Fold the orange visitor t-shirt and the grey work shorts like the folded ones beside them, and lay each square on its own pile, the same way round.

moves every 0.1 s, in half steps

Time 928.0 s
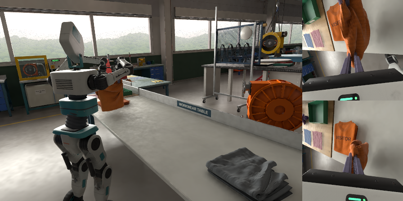C514 R408574753475587542546549426007e449532655 L370574730474587542545550426011e313505709

R523520462495498497500 L523522462495498497500
R523524462495498497500 L523522464495500497500
R520526466495500497500 L520526466495500497500
R520528468495500497500 L520528466495500497500
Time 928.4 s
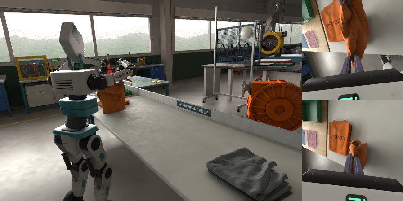C514 R413579745477589539547545424007e456534650 L375579722476589539547546424011e318506709

R520530468494500499500 L518530465495500497500
R520532468494500499500 L520532468495500497500
R518532467495500497500 L519534470495500497500
R517534469495498497500 L517534471495500497500
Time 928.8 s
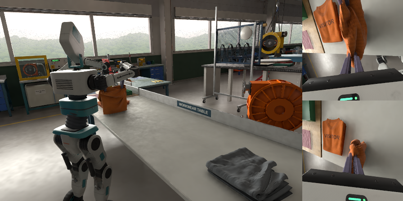C514 R418586738479591536548542423007e461537645 L379586715478591535547542423011e323510709

R517532473495498497500 L517532473497500497500
R516530477495500497500 L516528477497500497500
R510524482 L511524480497498497500
R509520486496500499500 L508520485497500497500e511504496
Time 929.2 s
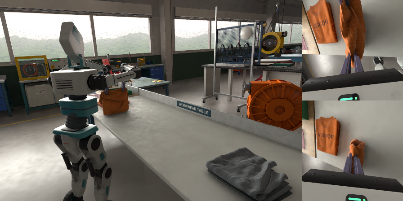C514 R421592733480592533549539422007e464539642 L382592709479592533548539422011e327513709

R507514489 L506514491
R504508493 L503508495
hold
hold
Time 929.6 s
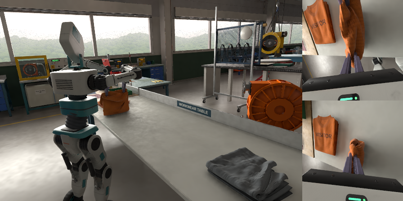C514 R422594731480593532549537421007e465540641 L383595708480592532548538421011e328513708

R500500500500500498500
hold
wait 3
R500498500
hold
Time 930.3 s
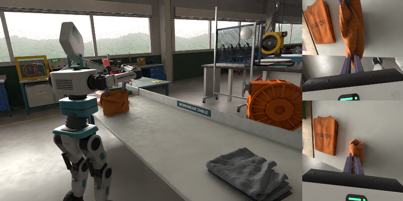C514 R422594731481593532549537421007e465540641 L383595708480592532548538421011e328513708

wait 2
R500502500 L500502498
R500504498 L503506497
R503510495498500500500 L504510493498500500500
R506514491496500499500 L504512491
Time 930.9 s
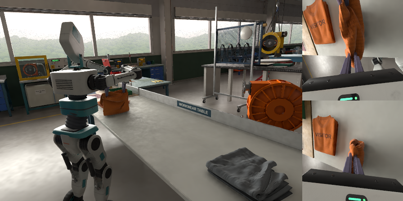C514 R422595731481593532549537421007e465540641 L384596707480593532548538421011e328514708

R507518487 L507516487497498497500
R508520485497500497500 L509520486497498497500
R510524482497500497500 L510526482495500497500
R511530478497500497500 L513530478495500497500
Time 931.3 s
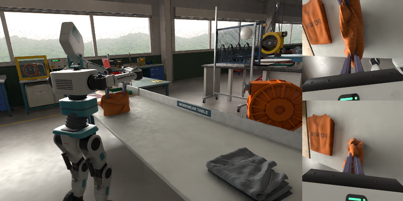C514 R424600728482594529549534420007e466542639 L386600704481594529549535420011e330516709

R514534475495500497500 L516532475495500497500
R516536475493498496500 L517534473495500495500
R517536473495498497500 L517534473495500495500
R517536471494500499500 L517536473495500497500
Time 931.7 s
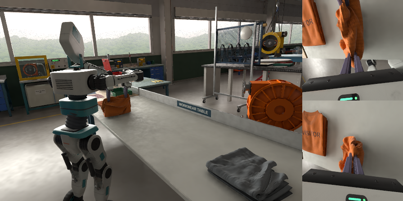C514 R427608722484595526551530419007e469545636 L389608699484595526550530419011e334521709

R517536471492500498500 L517536471493500496500
R517536471493500496500e507504489 L517534471493500494500
R517534471493500494500e509502486 L517534471493500494500e518516494
R517532469495500497500e510504484 L517534469493500496500
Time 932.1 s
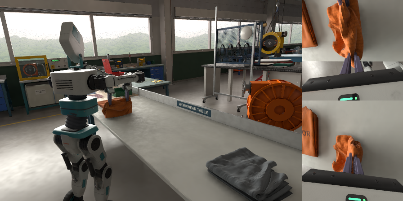C514 R431615716487597521551525418007e471546633 L393616692487597521551525418011e337525708

R517534469493500496500e510508484 L520534468493500496500
R517534469493500496500 L520534468493500494500
R519532470493500496500 L519532470493500494500
R520532468493500496500 L519530470493500496500
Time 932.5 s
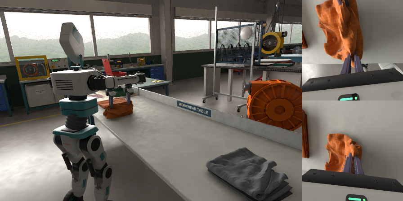C514 R435623709489598516551520416007e473548630 L397623685490598516552519416011e341531707

R520532468493500494500 L520530468495500497500
R520530468493500494500 L520530468495500495500
R520530468493500496500 L520530468493500494500
R520530468493500496500 L520530468493500496500
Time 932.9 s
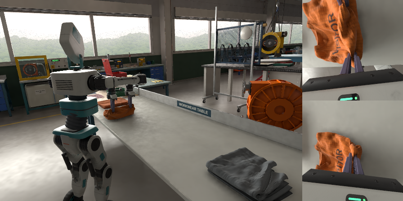C514 R440630702492599512552514416007e474550626 L401630678493599512552514416011e345536705

R520528466493500496500 L520528466493500494500e519520488
R520526466493500496500 L520528466493500494500e517516488
R520526466493500494500 L520526466491500494500
R520526466493498494500 L522526466491500496500
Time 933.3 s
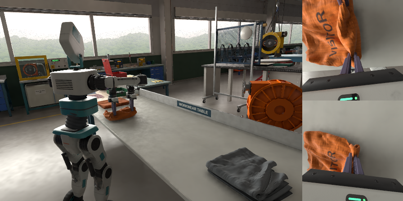C514 R444636694496600506552508415007e476551623 L406636671496600507552508415011e349541702

R520522468493500496500 L522522468493500496500
R519520470493500496500 L517520469495500495500
R517518473495500497500 L514516475495500495500
R513514478495500497500 L513514478495500497500
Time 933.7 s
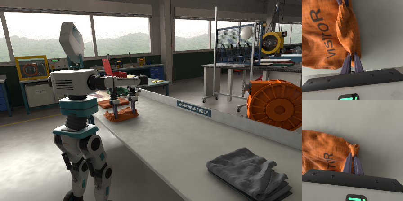C514 R448640688498600502553503415007e477553620 L410640664499600503553503415011e352545700

R510512482 L510512482
R508510485497500497500 L509508486497500497500e505518495
R507506489 L507504489e500522500
R503502495 L503504495e500520500
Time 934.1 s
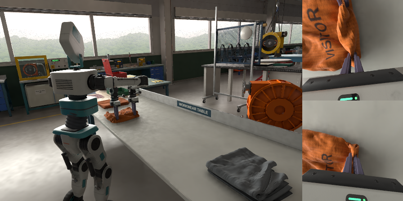C514 R450642685500600500553500415007e477553618 L412642661500600500552500415011e352549699

Le500512500
R500502498 L500500500498500500500
hold
L500500500
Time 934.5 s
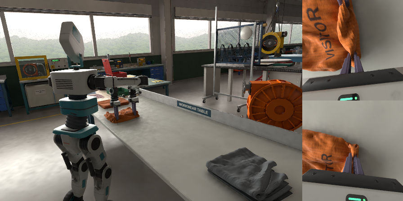C514 R450642685500600500552500415007e477553618 L412642661500600500553500415011e352550699

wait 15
R500500500500500500517 L500500500500500500513
hold
hold
hold
hold
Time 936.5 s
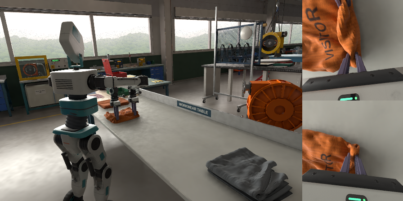C514 R450642685500600500552500415024e477553618 L412642661500600500553500415024e352550699

hold
R500500500
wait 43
R500500500500500500516 L500500500500500500516
hold
hold
hold
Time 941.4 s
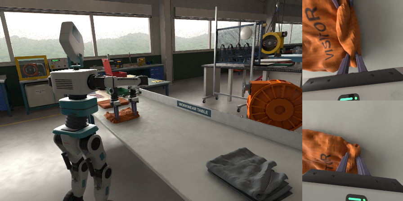C514 R450642685500600500552500415040e477553618 L412642661500600500553500415024e352550699

hold
hold
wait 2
R500498500500500500503
R500496500500500500503 L500496500
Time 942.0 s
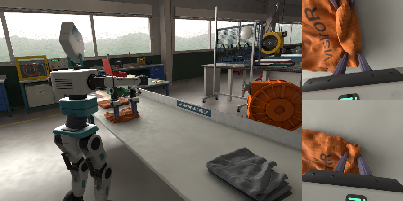C514 R450642684500600500552500415039e477553618 L412642661500600500553500415040e352550699

R500486500500500500507 L498486500501500502507
R500468500 L498468500
R500452500500500500508 L500452500500500500514
R500438502 L500438502
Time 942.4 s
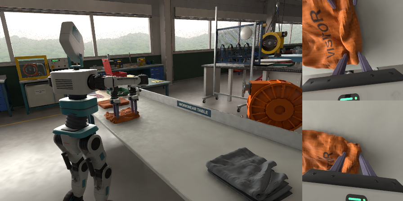C514 R450636684500600500552500415054e478550617 L412636661500600500553500415054e352547700

R499436504 L500436502
R499454506500504500500 L497454505500504500500
R498474510500506498500 L496474509500506500500
R496482516501506496500 L496482518500506500500
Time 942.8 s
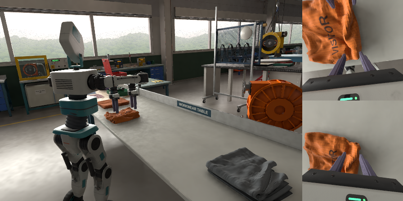C514 R450625686501600501550500414054e478546617 L412626662500600500551500414054e350542701

R495484521501508496500 L494484525500508500503e487486511
R494484527501508496500 L492484533500508500500e482484514
R492486533501508496500 L490486541500508500500
R492488541501508496500 L489488549500508502500
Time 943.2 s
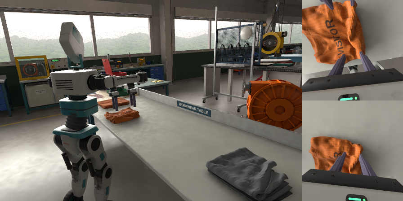C514 R449622691504600501545499411054e476546622 L410622669500600500545500411057e346539705

R491488547503508497500 L489488557500508502500
R490490551503508497500 L487490563500508500500
R489492555501506496500e475492547 L484492568500508500500
R488494561501506496500e469492552 L483492574500506500500
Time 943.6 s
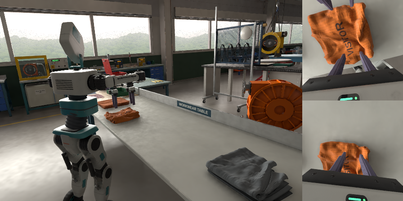C514 R446620703506600502540499408054e471544633 L407620683500600500540500408057e338539710

R486494567503508497500e465494553 L481494582500506500500
R486496571503508497500 L482496586500508500500
R488496571503506497500 L482496586502508500500
R488496567503506497500 L483496580502506500500
